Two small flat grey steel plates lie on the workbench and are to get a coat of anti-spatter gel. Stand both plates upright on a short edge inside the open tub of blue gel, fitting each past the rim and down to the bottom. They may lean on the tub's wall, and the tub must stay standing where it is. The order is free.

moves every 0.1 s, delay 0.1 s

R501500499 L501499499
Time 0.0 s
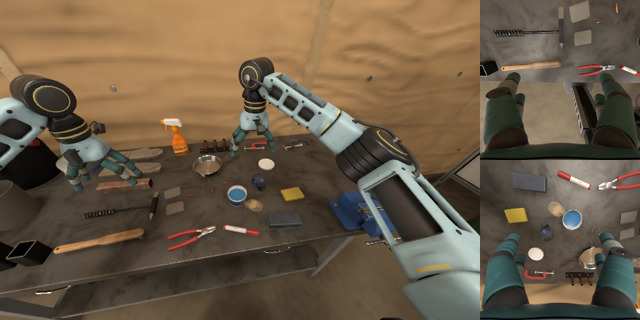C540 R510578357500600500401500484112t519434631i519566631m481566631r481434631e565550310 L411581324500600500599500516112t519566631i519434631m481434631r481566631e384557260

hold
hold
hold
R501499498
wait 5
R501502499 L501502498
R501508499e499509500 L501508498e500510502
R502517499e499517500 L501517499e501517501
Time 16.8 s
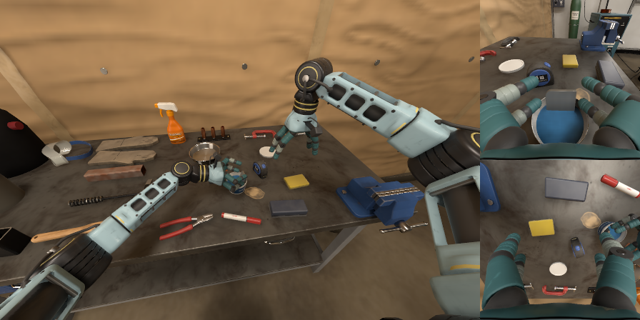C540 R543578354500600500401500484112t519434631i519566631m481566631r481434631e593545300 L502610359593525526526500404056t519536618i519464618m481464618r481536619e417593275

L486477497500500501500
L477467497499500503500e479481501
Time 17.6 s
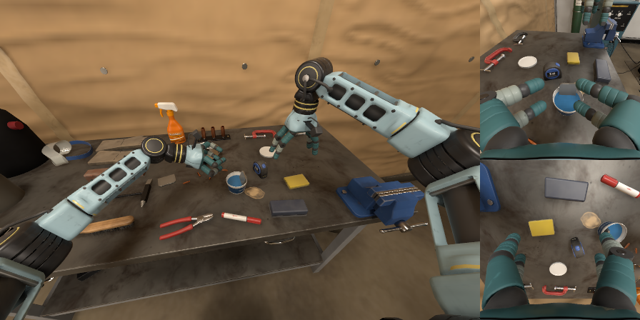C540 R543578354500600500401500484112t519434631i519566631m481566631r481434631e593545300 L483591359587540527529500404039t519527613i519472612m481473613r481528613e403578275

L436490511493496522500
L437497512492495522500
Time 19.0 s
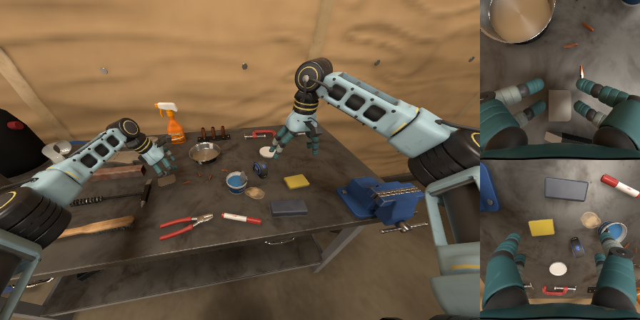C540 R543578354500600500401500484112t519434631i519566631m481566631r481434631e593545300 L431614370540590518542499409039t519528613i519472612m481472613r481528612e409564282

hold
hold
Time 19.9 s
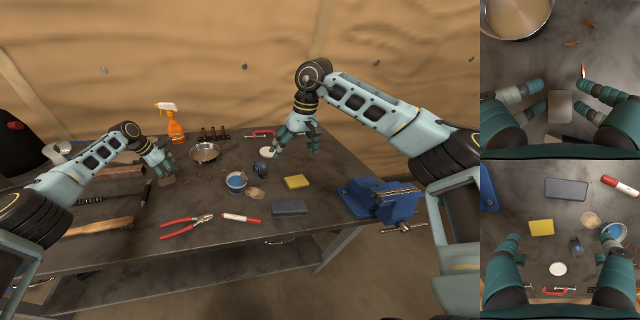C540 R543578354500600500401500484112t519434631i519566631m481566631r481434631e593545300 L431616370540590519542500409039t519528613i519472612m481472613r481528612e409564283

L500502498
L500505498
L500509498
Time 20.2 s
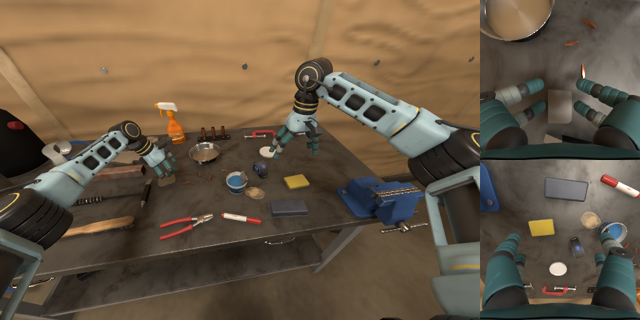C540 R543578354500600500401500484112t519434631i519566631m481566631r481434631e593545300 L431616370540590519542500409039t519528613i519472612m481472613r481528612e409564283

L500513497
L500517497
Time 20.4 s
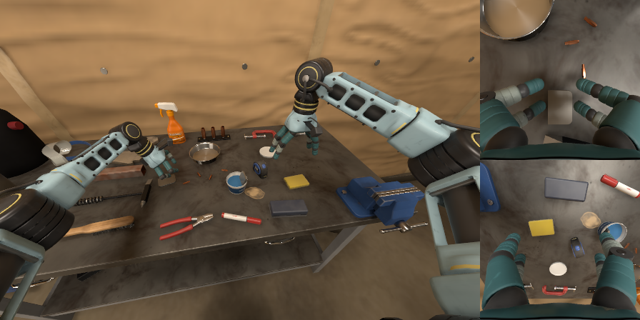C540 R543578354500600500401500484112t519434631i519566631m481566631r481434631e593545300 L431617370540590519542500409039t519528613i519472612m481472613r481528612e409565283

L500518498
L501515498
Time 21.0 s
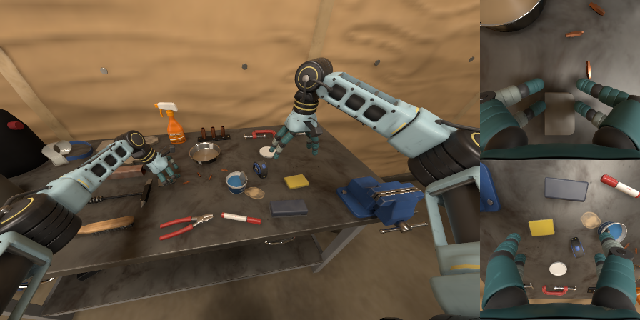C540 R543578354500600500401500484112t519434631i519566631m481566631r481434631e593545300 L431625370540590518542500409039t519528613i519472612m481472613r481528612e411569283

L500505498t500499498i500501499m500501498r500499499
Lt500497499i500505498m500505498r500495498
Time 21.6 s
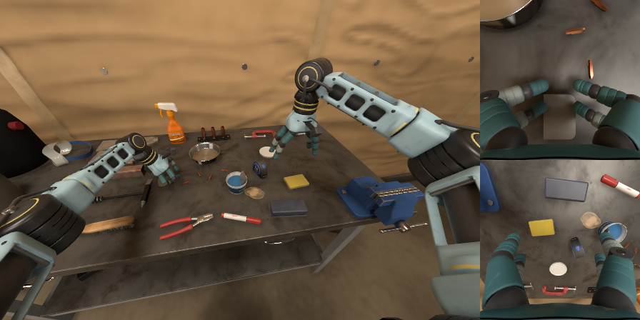C540 R543578354500600500401500484112t519434631i519566631m481566631r481434631e593545300 L431627370540590519542500409028t519523610i519479609m481474611r481526611e411569283

L499502498m500504498r500496498
hold
Lm500505498r500495498
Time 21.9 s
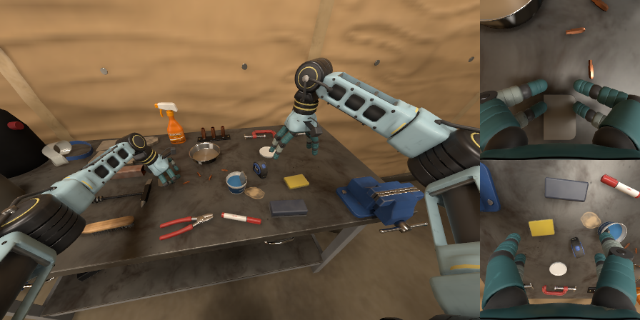C540 R543578354500600500401500484112t519434631i519566631m481566631r481434631e593545300 L431627370540590518542500409031t519524609i519477609m481474610r481526610e411569283

hold
Lm500506497r500494497
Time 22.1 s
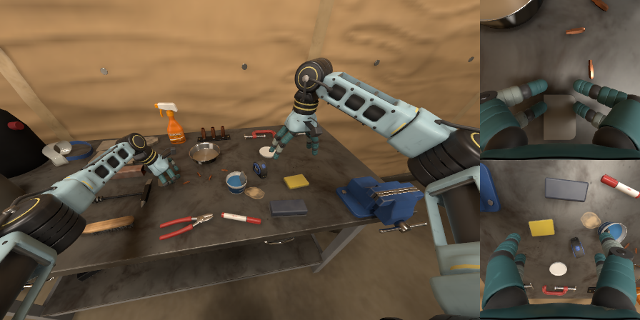C540 R543578354500600500401500484112t519434631i519566631m481566631r481434631e593545300 L431627370540590519542500409030t519523609i519477609m481474610r481526610e411569283

Lm500507497
Lr500493497
Lm500508496
Lr500492496
L500502497500500501500m500509495
L500502495499500503500r500491496
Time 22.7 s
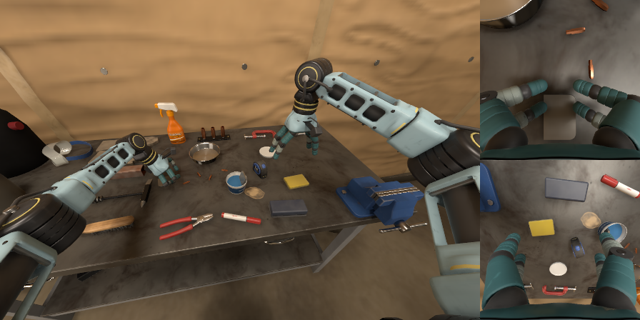C540 R543578354500600500401500484112t519434631i519566631m481566631r481434631e593545300 L431627370540590518542500409030t519523609i519477609m481474610r481526610e411569283

L500503492497500507500m500510495r500490495
L501504488495500512500
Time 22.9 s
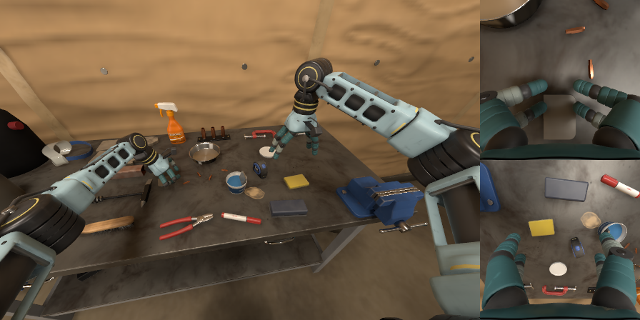C540 R543578354500600500401500484112t519434631i519566631m481566631r481434631e593545300 L431627370538591518542500409030t519523609i519477609m481474610r481526610e411569283

L502505484493500516500m500511494
L503505482491500518500m500512494r500489495e505491504
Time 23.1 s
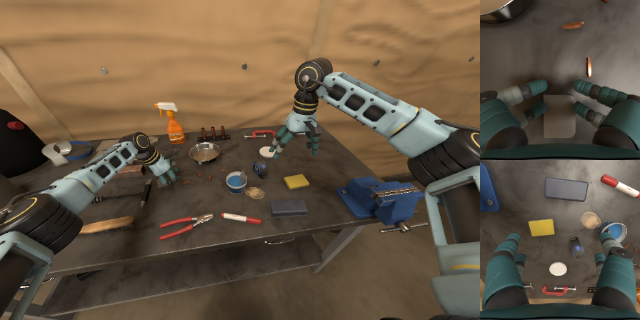C540 R543578354500600500401500484112t519434631i519566631m481566631r481434631e593545300 L431627368531594515542501409030t519523609i519477609m481474610r481526610e411568283

L503505481490500519500m500512493r500489494e509490506
L502505482490500519500m500513493r500488494
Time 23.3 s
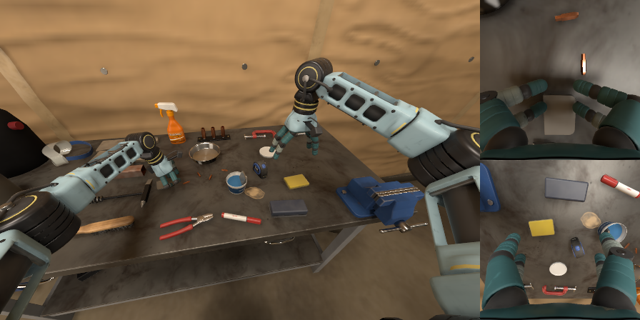C540 R543578354500600500401500484112t519434631i519566631m481566631r481434631e593545300 L431628365521597510542501409030t519523609i519477609m481474610r481526610e410567283

L502505484492500517500m500513492
L501504487494500513500m500514492
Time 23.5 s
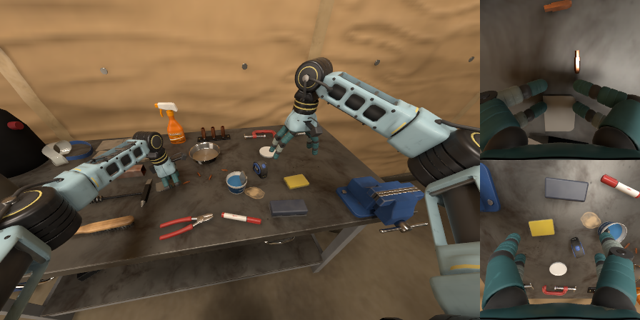C540 R543578354500600500401500484112t519434631i519566631m481566631r481434631e593545300 L431628363510599505542500409030t519523609i519477609m481474610r481526610e412565284

L501503490496500509500r500487493
Lm500515491
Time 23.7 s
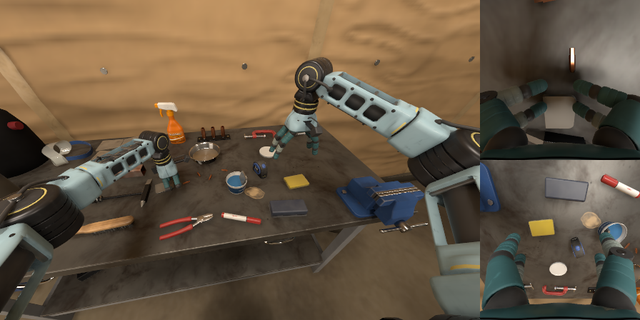C540 R543578354500600500401500484112t519434631i519566631m481566631r481434631e593545300 L432629360502600501542500409030t519523609i519477609m481474610r481526610e413564285

L499502496r500486493
Lm500516490r500486492
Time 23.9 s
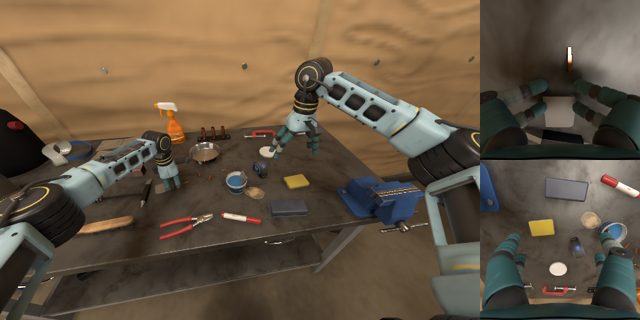C540 R543578354500600500401500484112t519434631i519566631m481566631r481434631e593545300 L432629360500600501542501409030t519523609i519477609m481474610r481526610e414564285

Lr500485492
hold
Lm500517489r500484491
L499499498501500497500
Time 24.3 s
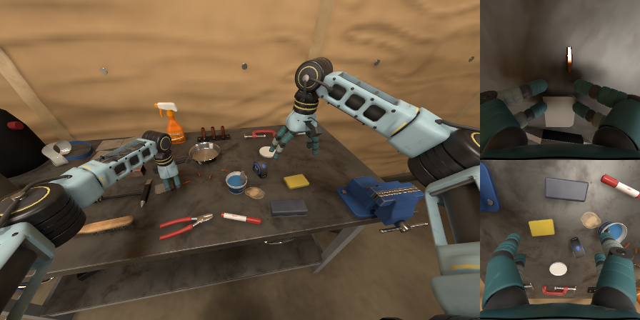C540 R543578354500600500401500484112t519434631i519566631m481566631r481434631e593545300 L431629360500600501542500409030t519523609i519477609m481474610r481526610e414564285

L499496497502500494500m500518488
L498492497505500489500r500483491
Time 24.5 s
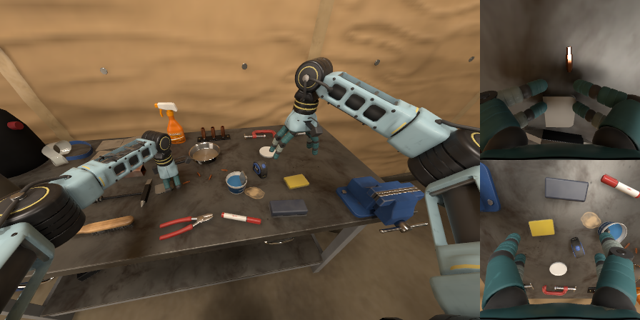C540 R543578354500600500401500484112t519434631i519566631m481566631r481434631e593545300 L432629360501600501542500409030t519523609i519477609m481474610r481526610e414564285

L497488497507500485500m500519487r500483490
L496485497509500481500r500482490
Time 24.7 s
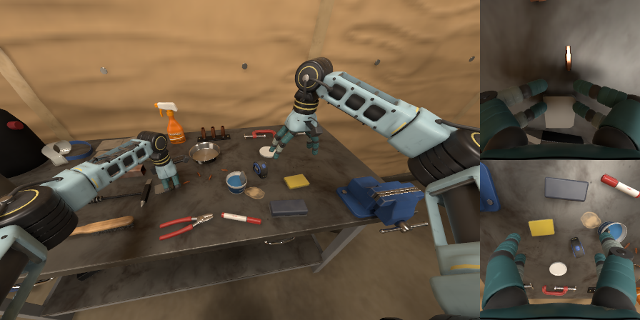C540 R543578354500600500401500484112t519434631i519566631m481566631r481434631e593545300 L432628360507600504542500409030t519523609i519477609m481474610r481526610e411564284

L495484496510500479500m500519487r500482489
L494484496510499477500r500481489
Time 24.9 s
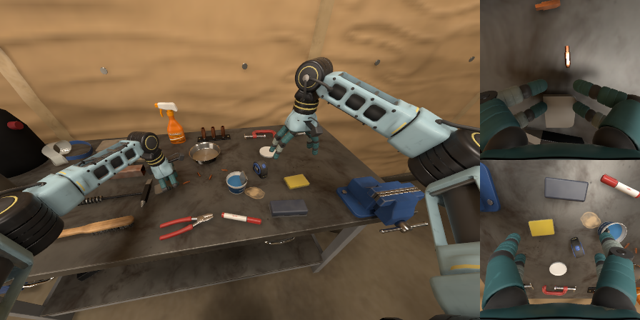C540 R543578354500600500401500484112t519434631i519566631m481566631r481434631e593545300 L431625360521597510542500409030t519523609i519477609m481474610r481526610e403565279

L493483496510500477500m500520486r500481488
L492484495510500477500r500480488
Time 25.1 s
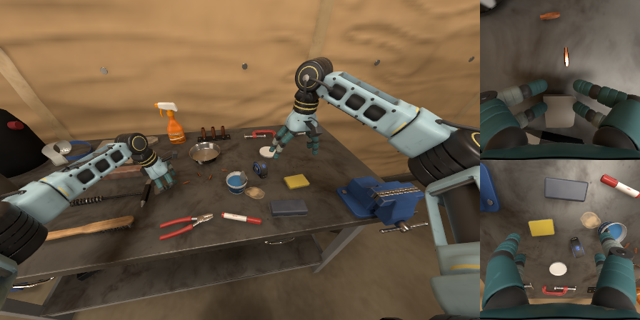C540 R544578354500600500401500484112t519434631i519566631m481566631r481434631e593545300 L431623359530594514542500409030t519523609i519477609m481474610r481526610e400566277

L491485495511500477500r500480487
L490486494511500477500m500521486r500479487e481511477
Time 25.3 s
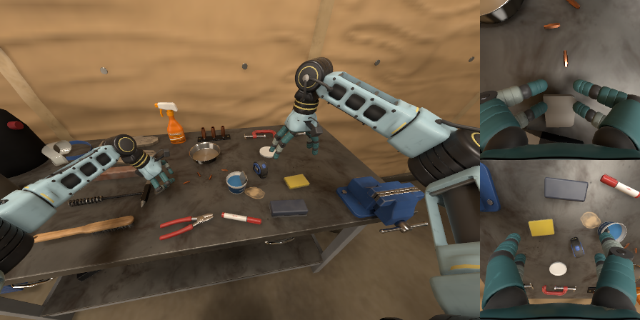C540 R543578354500600500401500484112t519434631i519566631m481566631r481434631e593545300 L430620359542589520542500409030t519523609i519477609m481474610r481526610e396568273

L490486494511500477500m500521485r500479486e484510479
L492485495509500481500
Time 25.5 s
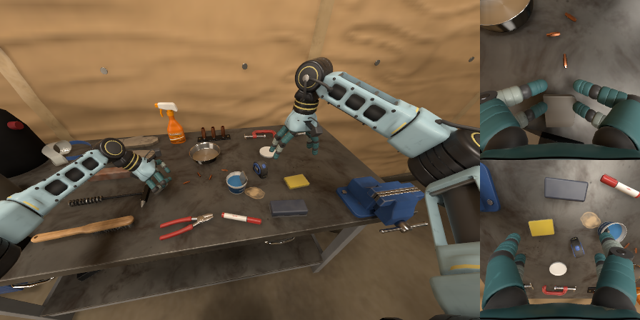C540 R543578354500600500401500484112t519434631i519566631m481566631r481434631e593545300 L429618358553581525542500409030t519523609i519477609m481475610r481526610e392570269

L494483496507500485500r500478485
L499475496505501488500m500522484
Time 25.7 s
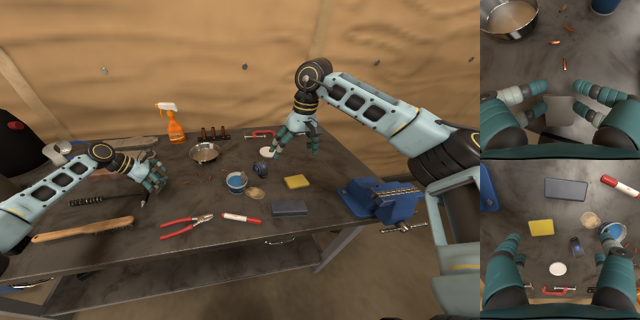C540 R544578354500600500401500484112t519434631i519566631m481566631r481434631e594545300 L427616358562573529542500409030t519523609i519477609m481475610r481526610e390571265

L505467496504502489500r500478484
L518459496504503490500r500477484
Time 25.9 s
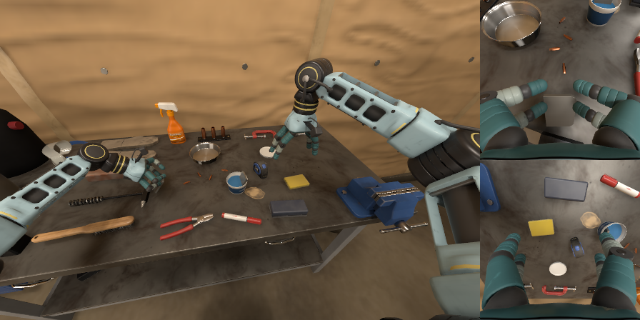C540 R544578354500600500401500484112t519434631i519566631m481566631r481434631e594545300 L427612357567568531542500409030t519523609i519477609m481475610r481526610e389572263

L530456497504503490500m500523483r500477483
L545457498504503490500
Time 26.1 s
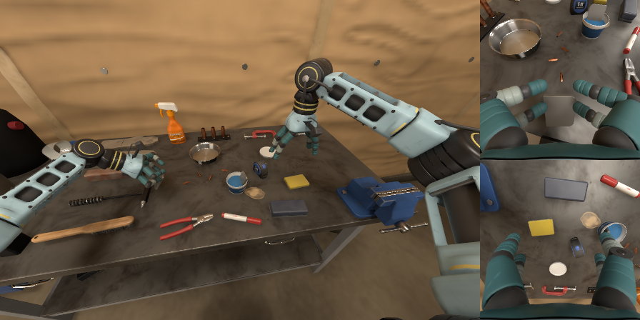C540 R544578354500600500401500484112t519434631i519566631m481566631r481434631e594545300 L430605357571563531541500409030t519523609i519477609m481474610r481526610e388571263

L556461498504504490500r500476483
L563467498504504490500m500524482r500476482e509500512
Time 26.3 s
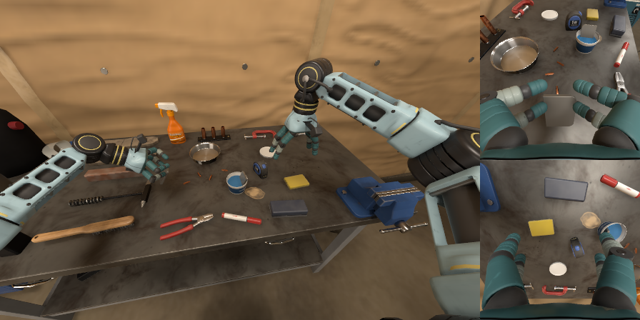C540 R544578354500600500401500484112t519434631i519566631m481566631r481434631e594545300 L438598357575558532539500408030t519523609i519477609m481474610r481526610e388571263

L566474498504505490500r500475481e512502514
L568480499504504490500e515505515
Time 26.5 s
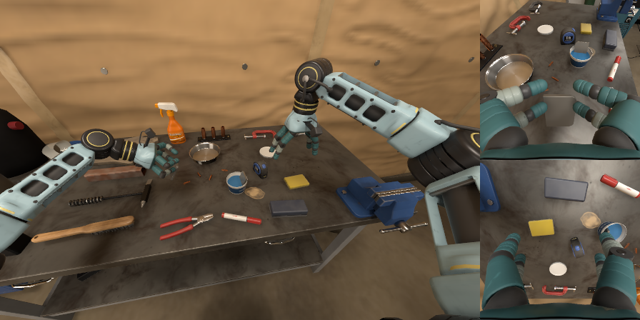C540 R543578354500600500401500484112t519434631i519566631m481566631r481434631e593545300 L448592357579553531537500407030t519523609i519477609m481474610r481526610e389571264

L569484499504504489500m500525481e519508518
L570489499504504489500
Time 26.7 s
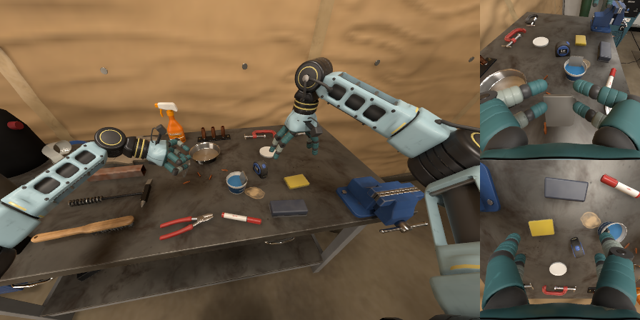C540 R543578354500600500401500484112t519434631i519566631m481566631r481434631e593545300 L460589357582548530534500406030t519523609i519477609m481474610r481526610e391571267

L570493499504504489500r500474480
L569498499504504490500
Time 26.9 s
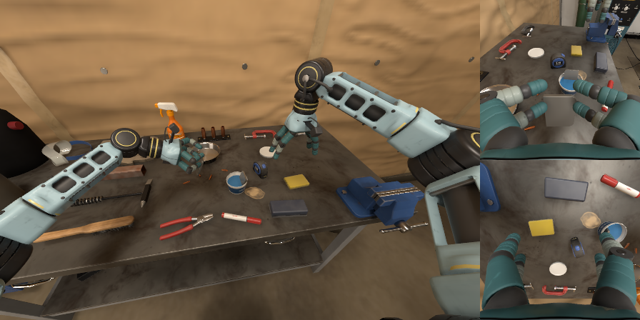C540 R543578354500600500401500484112t519434631i519566631m481566631r481434631e593545300 L474587357587541529531500405030t519523609i519477609m481474610r481526610e396574271

L566502500503504491500m500526481
L559506499503503492500m500526480
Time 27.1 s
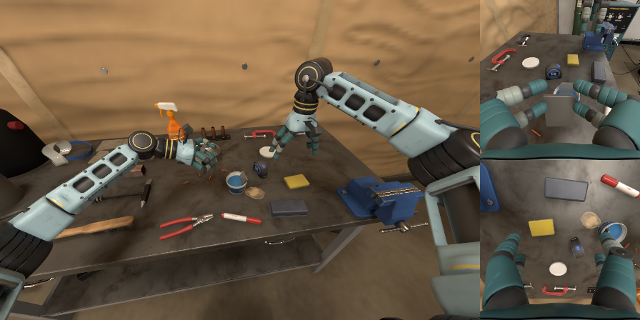C540 R543578354500600500401500484112t519434631i519566631m481566631r481434631e593545300 L483587357589537527530500404030t519523609i519477609m481474610r481526610e399575273

L549509499502502494500r500473480
L534510499502501496500
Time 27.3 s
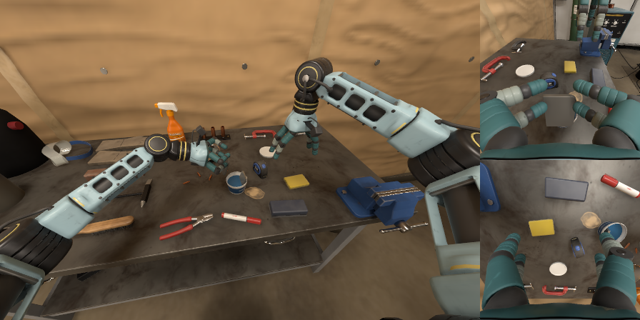C540 R543578354500600500401500484112t519434631i519566631m481566631r481434631e593545300 L493588358591532526528500404030t519523609i519477609m481474610r481526610e404578276

L521509499501501497500m500527480r500473479e514506506
L510506499
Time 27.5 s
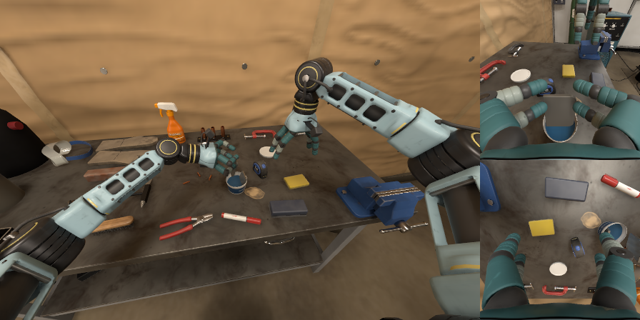C540 R543578354500600500401500484112t519434631i519566631m481566631r481434631e593545300 L498589358592530526527500404030t519523609i519477609m481474610r481526611e408580278

hold
hold
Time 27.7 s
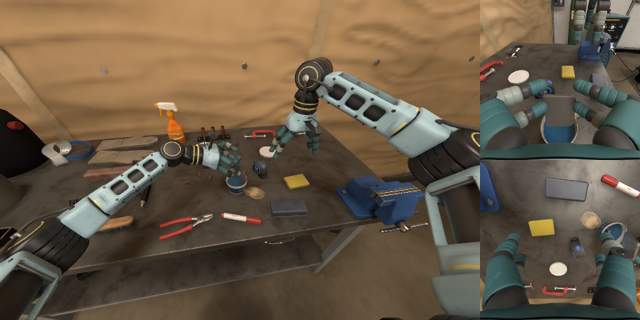C540 R543578354500600500401500484112t519434631i519566631m481566631r481434631e593545300 L500590358592529525526500404030t519523609i519477609m481474610r481526611e409580278

hold
L499502499m500527479
L499506499501500499500
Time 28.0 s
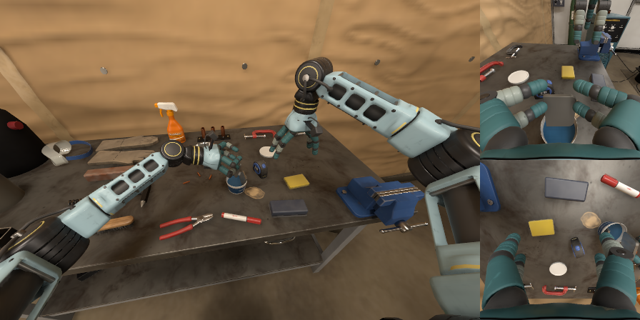C540 R543578354500600500401500484112t519434631i519566631m481566631r481434631e593545300 L501590358592529525526500404030t519523609i519477609m481474610r481526611e410580278

L500512499501500497500
L501518499501500496500
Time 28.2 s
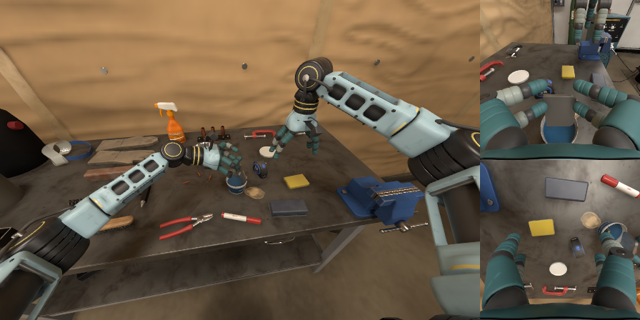C540 R543578354500600500401500484112t519434631i519566631m481566631r481434631e593545300 L500591358592529525526500404030t519523609i519477609m481474610r481526611e410581278

L502522499501500496500
L502524499501500497500
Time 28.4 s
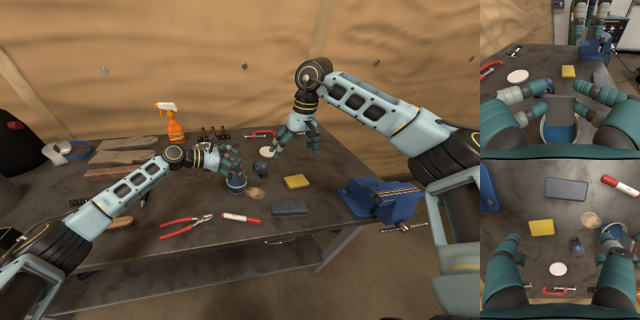C540 R543578354500600500401500484112t519434631i519566631m481566631r481434631e593545300 L501594358593526525526500404030t519523609i519477609m481474610r481526611e411583277

L502525500
L503524499
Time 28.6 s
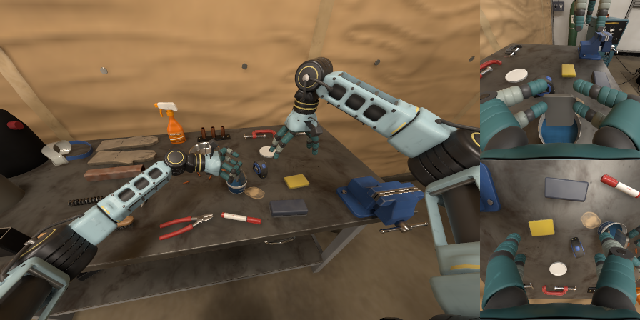C540 R543578354500600500401500484112t519434631i519566631m481566631r481434631e593545300 L501598358594524525526500403030t519523609i519477609m481474610r481526611e412586277

L503522499
L502519499
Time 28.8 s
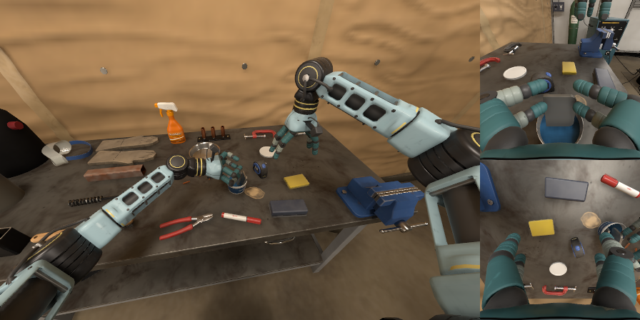C540 R543578354500600500401500484112t519434631i519566631m481566631r481434631e593545300 L502602358594524525526500403030t519523609i519477609m481474610r481526611e414589276

L500516499
L500512499
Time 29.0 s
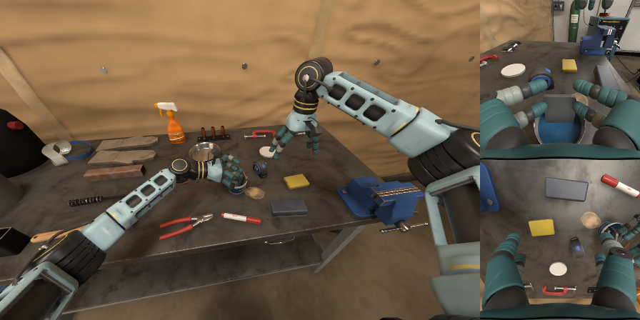C540 R543578354500600500401500484112t519434631i519566631m481566631r481434631e593545300 L502606358594524525526500403030t519523609i519477609m481474610r481526611e415590276

L500509499
L500506498
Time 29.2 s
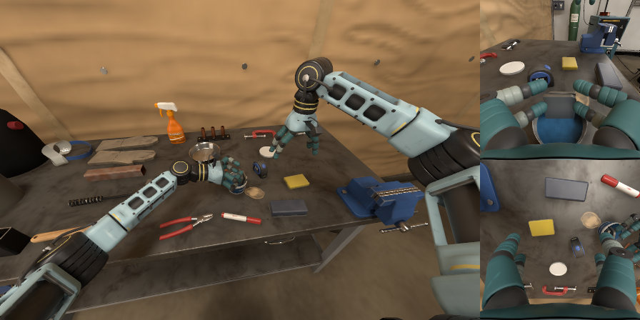C540 R543578354500600500401500484112t519434631i519566631m481566631r481434631e593545300 L502608358594524525526500403030t519523609i519477609m481474610r481526611e416591276

hold
hold
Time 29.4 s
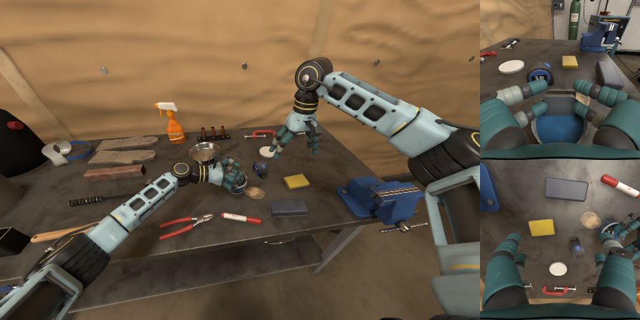C540 R543578354500600500401500484112t519434631i519566631m481566631r481434631e593545300 L502609358594524525526500403030t519523609i519477609m481474610r481526611e416592275

L499501499
hold
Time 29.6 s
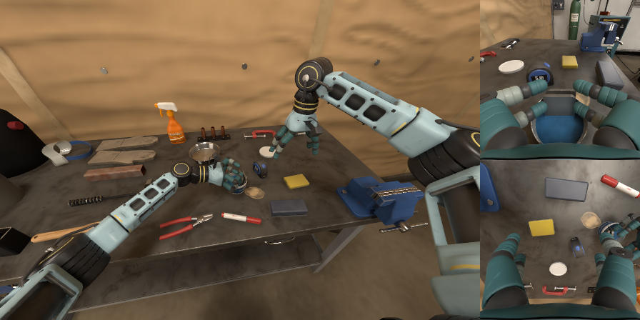C540 R543578354500600500401500484112t519434631i519566631m481566631r481434631e593545300 L502610359594524526526500404030t519523609i519477609m481474610r481526610e416592276

hold
L498501498t500504503i500495503m500525484r500474484
L497501498t500511508i500487509m500522496r500478496
L496501498t500512508m500520498r500479498
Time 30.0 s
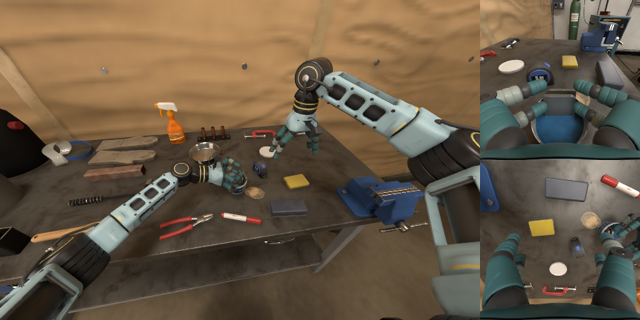C540 R543578354500600500401500484112t519434631i519566631m481566631r481434631e593545300 L502609359594524526526500404034t519525611i519475610m481474611r481526611e416592276

L496501498t500509506m500519499r500481499
L496501498m500517497r500483497
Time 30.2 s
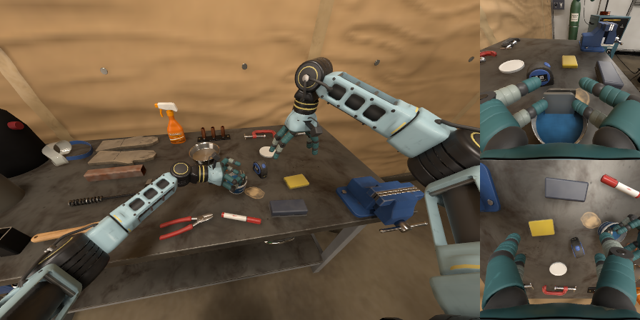C540 R543578354500600500401500484112t519434631i519566631m481566631r481434631e593545300 L502609358594524526526500404051t519534617i519466617m481475616r481525616e416592276

Lm500516497r500485496
Lm500513496r500487496
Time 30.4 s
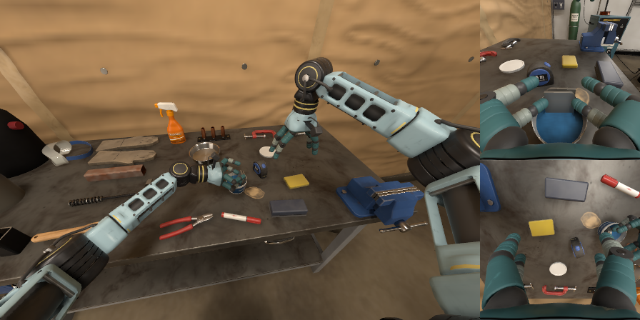C540 R543578354500600500401500484112t519434631i519566631m481566631r481434631e593545300 L501609358594524526526500404055t519536618i519464618m481475619r481525619e416592275

Lm500511496r500489496
Lm500509496r500491496
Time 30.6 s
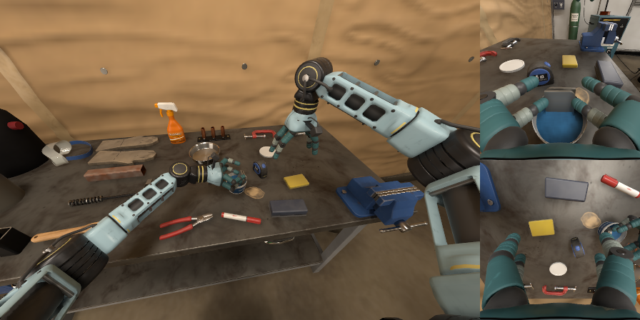C540 R543578354500600500401500484112t519434631i519566631m481566631r481434631e593545300 L501609358594524526526500404056t519536618i519464618m481475619r481525619e416592275

L498500498m500507496r500493496
Lm500505496r500495496
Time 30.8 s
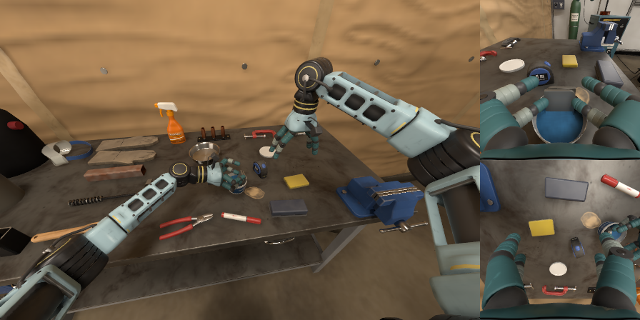C540 R543578354500600500401500484112t519434631i519566631m481566631r481434631e593545300 L501610358594524526526500404056t519536618i519464618m481475619r481525619e416592275

Lm500503496r500497496
L499499499m500501497r500499497
